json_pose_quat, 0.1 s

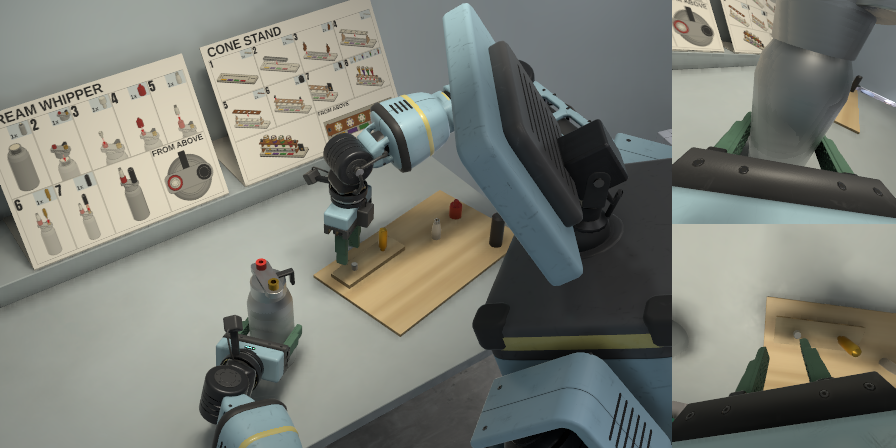R 531 -269 86, 1 1 -100, -4 -100 -1, 44. L 582 -51 67, 7 -97 -23, -100 -8 0, 76. Base. Camera 24 937 1227, 31 -71 -64, -92 -39 -2
{"right": {"position": [0.531, -0.269, 0.086], "rotation": [0.004, -1.000, 0.018, -0.004], "gripper": 0.044}, "left": {"position": [0.582, -0.051, 0.067], "rotation": [0.422, 0.576, -0.533, 0.454], "gripper": 0.076}, "base": [0.000, 0.000, 0.000]}

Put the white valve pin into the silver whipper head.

{"right": {"position": [0.527, -0.287, 0.065], "rotation": [0.003, -0.999, -0.040, -0.005]}, "left": {"rotation": [0.423, 0.576, -0.533, 0.453], "gripper": 0.067}}
